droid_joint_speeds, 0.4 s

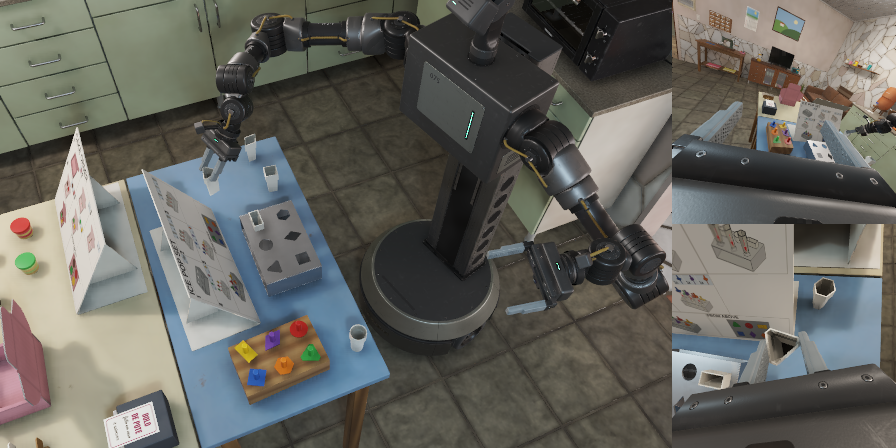R joints 77 51 -73 93 -66 -28 -62, 670 -366 173, 59 3 -81, 6 -100 0, 40. L joints -2 62 60 129 -64 9 -77, 447 460 463, 89 -45 -7, -45 -89 12, 110. Torso joints 745. Camera 1089 716 1501, -37 -44 -82, -79 62 2

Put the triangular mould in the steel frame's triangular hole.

[0.04, -0.29, -0.02, -0.30, 0.16, 0.35, -0.68, 0.73, 0.00, 0.00, 0.00, 0.00, 0.00, 0.00, 0.00, 0.00, 0.000]
